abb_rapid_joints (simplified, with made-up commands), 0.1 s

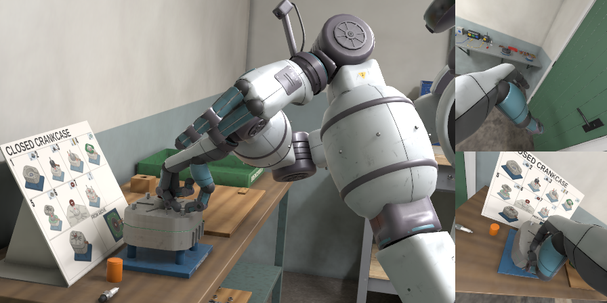R joints 93 12 -68 109 31 -114 86, 675 126 987, 0 0 -100, 97 -24 0, 0, tips 23 42 133, 27 70 136, 9 55 83. L joints 37 55 33 139 25 -115 108, 532 589 1232, 79 5 -61, 9 -100 4, 68, tips 21 2 153, 21 -118 155, 9 -54 93. Torso joints 439. Base. Camera 272 1553 1380, 21 -96 -17, -97 -23 7
T_ROB_R: MoveAbsJ [92.6,12.3,-68.3,108.6,30.6,-114.0,85.8], v10, fine, tool0;
T_ROB_R: g_MoveTo 0.0;
T_ROB_R: Set_thumb [23.0,42.1,133.1];
T_ROB_R: Set_index [27.1,70.1,136.0];
T_ROB_R: Set_middle [8.8,54.6,83.1];
T_ROB_L: MoveAbsJ [37.2,55.4,33.0,138.6,24.6,-115.5,107.7], v10, fine, tool0;
T_ROB_L: g_MoveTo 68.1;
T_ROB_L: Set_thumb [21.2,2.5,153.4];
T_ROB_L: Set_index [21.1,-118.2,154.5];
T_ROB_L: Set_middle [8.8,-53.9,92.9];
Set_torso [439.5];
Set_base [0.0,0.0,0.0];

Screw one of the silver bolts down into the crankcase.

T_ROB_R: MoveAbsJ [94.9,16.9,-70.1,110.9,36.3,-102.5,75.5], v200, fine, tool0;
T_ROB_R: g_MoveTo 10.2;
T_ROB_R: Set_thumb [24.0,35.1,133.1];
T_ROB_R: Set_index [26.1,80.1,135.0];
T_ROB_R: Set_middle [8.8,54.6,88.1];
T_ROB_L: MoveAbsJ [37.5,55.6,32.8,138.7,24.7,-115.7,107.9], v20, fine, tool0;
T_ROB_L: g_MoveTo 67.8;
T_ROB_L: Set_thumb [21.2,1.5,153.4];
T_ROB_L: Set_index [21.2,-117.8,154.2];
T_ROB_L: Set_middle [8.8,-53.9,93.0];
Set_torso [438.7];
